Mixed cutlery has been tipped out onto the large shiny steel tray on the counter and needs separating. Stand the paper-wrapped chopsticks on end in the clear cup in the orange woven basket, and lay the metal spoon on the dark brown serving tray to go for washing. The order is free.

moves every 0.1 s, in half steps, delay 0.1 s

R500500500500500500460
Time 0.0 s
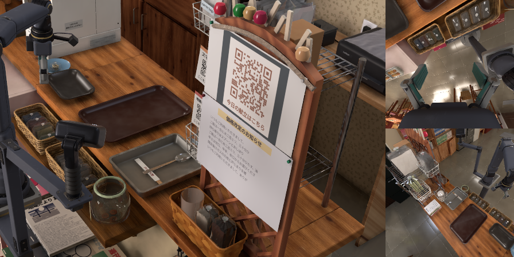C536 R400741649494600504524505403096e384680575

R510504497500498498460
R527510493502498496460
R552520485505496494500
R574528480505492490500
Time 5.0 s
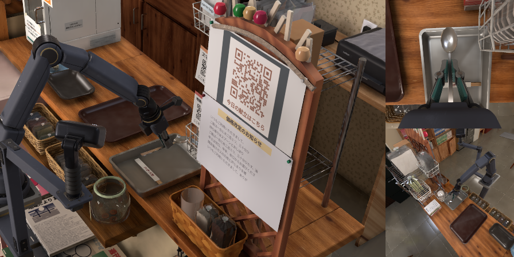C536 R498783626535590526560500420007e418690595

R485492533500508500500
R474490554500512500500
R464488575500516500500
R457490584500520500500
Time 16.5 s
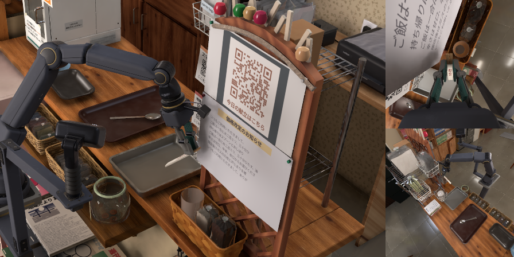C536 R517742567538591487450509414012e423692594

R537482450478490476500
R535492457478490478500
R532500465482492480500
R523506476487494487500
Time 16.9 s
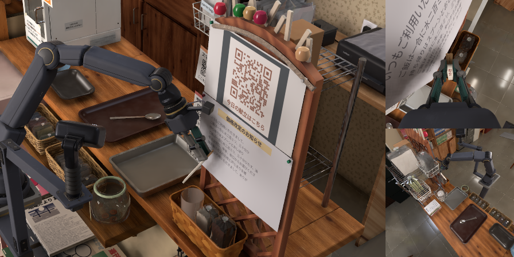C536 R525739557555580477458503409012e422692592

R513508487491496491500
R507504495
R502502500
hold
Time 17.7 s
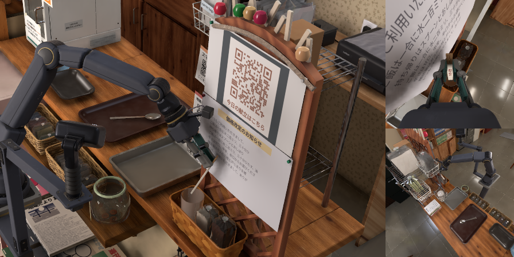C536 R527743555562574473461500408012e422692593

R485572507495500487500
R483576508495500485500
R483570506495500487500
R487556505495500491500
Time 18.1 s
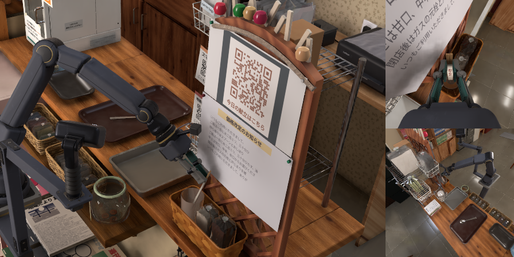C536 R524759556569566471461500408012e420691595

R492540503497500494500
R494526501498500496500
R496516502498500496518
R498510502
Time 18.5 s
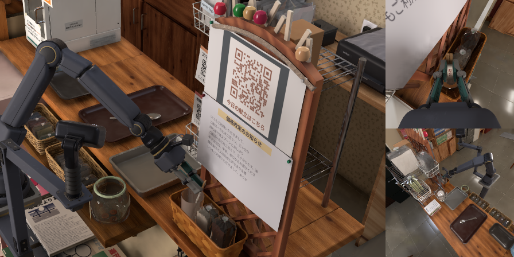C536 R522767557572562469461500408012e421692596

R500508502
R500504500
hold
hold
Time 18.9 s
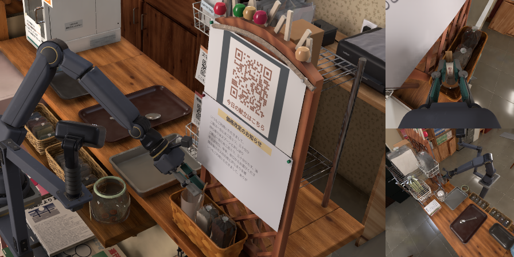C536 R522768557573561469461500408021e422693596

hold
hold
hold
R488488503
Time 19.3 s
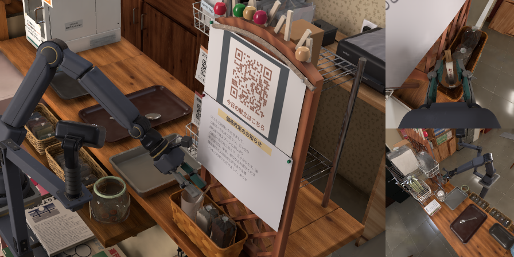C536 R522768557573561469461500408030e422693596

R473472507500500500515
R459452512
R445438510
R443436504
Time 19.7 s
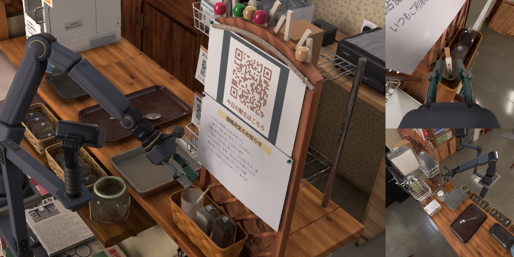C536 R514760559573561469461500408030e414690598

R452446499
R464460496
R478476496
R490488497
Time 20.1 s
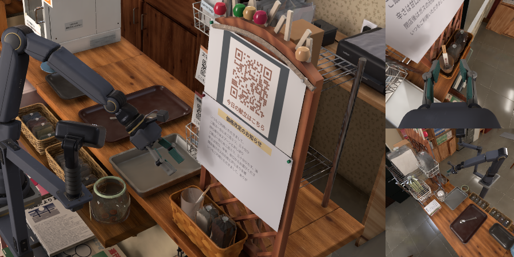C536 R505749559573562469461500408045e399685599

hold
hold
hold
hold
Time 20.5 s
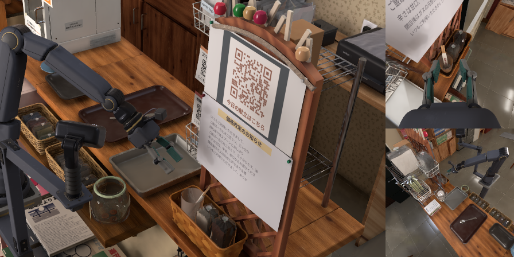C536 R504748558573561469461500408045e397685599

hold
hold
hold
hold
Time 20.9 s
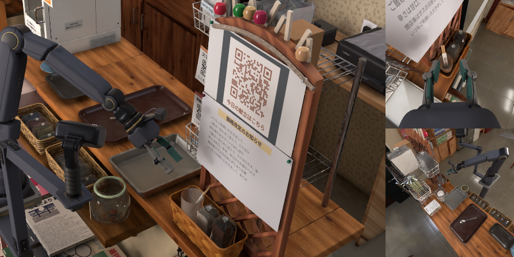C536 R504748558573561469461500408045e398685599

hold
hold
hold
hold
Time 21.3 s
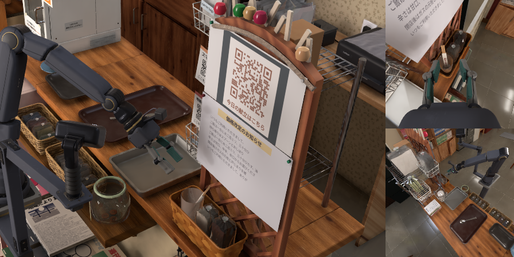C536 R504748558573561469461500408045e398685599

done
